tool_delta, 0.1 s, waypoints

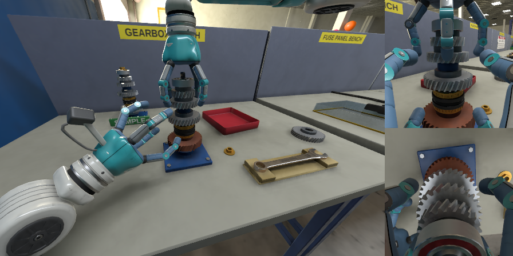R -23 81 319, 0 100 0, 79 0 -62, 88, tips 0 -51 123, 50 0 123, 0 51 123, -51 0 123. L -71 123 255, 60 -25 76, 45 -68 -58, 90, tips 0 52 123, 51 0 123, 0 -51 123, -51 0 123. Base. Camera 259, 0 46 89, 100 0 0

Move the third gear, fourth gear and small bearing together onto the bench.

R500500502500500500501t500500500i500500499m500500500r500500500 L500501500500500500501t500501500i500500500m500500500r500500500 B500500500
